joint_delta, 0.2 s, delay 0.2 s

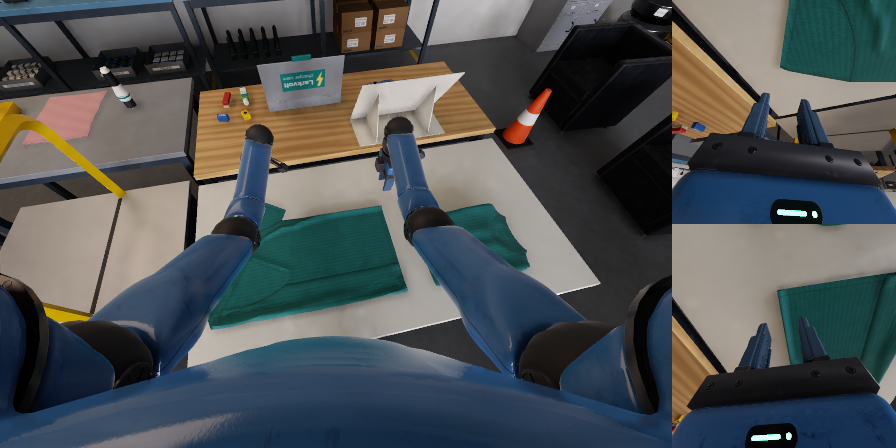R joints -4 45 50 0 -95 -98, 681 -173 182, 0 0 -100, -98 -21 0, 40. L joints 0 41 54 -21 -86 67, 700 296 185, 15 36 -92, -92 38 0, 40. Torso joints 784. Base. Head 0 60. Camera 98 0 893, 50 0 -87, 0 -100 0

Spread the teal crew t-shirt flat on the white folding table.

R500499511500490500500 L499500508500491498500 T456 B500500500
